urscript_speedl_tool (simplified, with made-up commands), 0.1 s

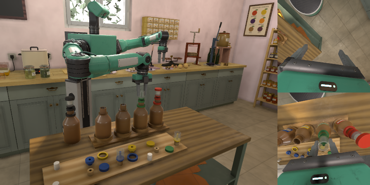R 31 330 1035, 1 100 0, 85 -1 52, 36. L 205 198 1583, 0 100 0, 41 0 91, 110. Base. Camera 578, 1 30 95, 100 -4 0

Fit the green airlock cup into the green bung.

right: speedl(in_tool([-0.003, -0.004, -0.033, 0.00, 0.00, 0.00]), a=5)
right: rq_move(255)
left: speedl(in_tool([-0.003, -0.001, 0.001, 0.00, 0.00, 0.00]), a=5)
left: rq_move(0)
set_base([0.000, 0.000, 0.00])
